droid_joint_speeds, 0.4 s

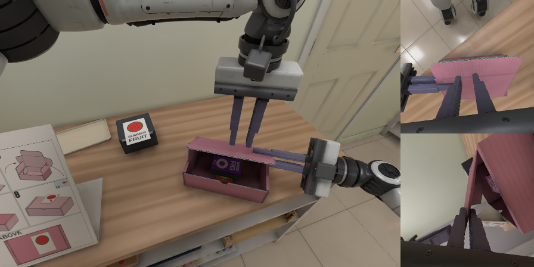R joints 15 50 -25 101 135 -54 -137, 450 -108 139, 20 98 -6, -61 8 -79, 8. L joints 112 1 -97 77 -65 90 -111, 428 -55 215, -4 1 -100, 8 100 0, 24. Torso joints 388. Base. Head 6 45. Camera 151 7 500, 71 7 -70, 10 -99 0

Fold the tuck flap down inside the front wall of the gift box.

[0.00, 0.00, 0.00, -0.01, 0.00, -0.01, -0.01, 0.99, 0.00, -0.02, 0.00, -0.01, 0.00, 0.00, 0.01, 0.82, 0.000, 0.000, 0.000, 0.000, 0.00, 0.00]
